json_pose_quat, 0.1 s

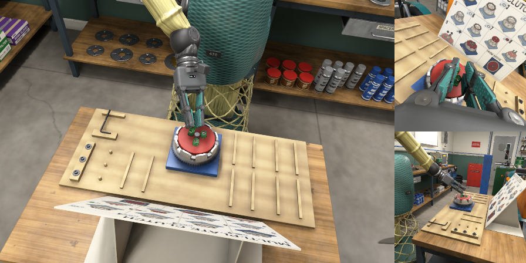R 648 22 141, 78 34 -53, 46 -88 11, 16. Camera 1171 104 752, -62 -8 -78, -23 97 8
{"arm": {"position": [0.648, 0.022, 0.141], "rotation": [0.068, -0.844, -0.233, -0.479], "gripper": 0.016}}

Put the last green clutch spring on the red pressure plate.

{"arm": {"position": [0.649, 0.020, 0.140], "rotation": [0.095, -0.848, -0.219, -0.474], "gripper": 0.011}}
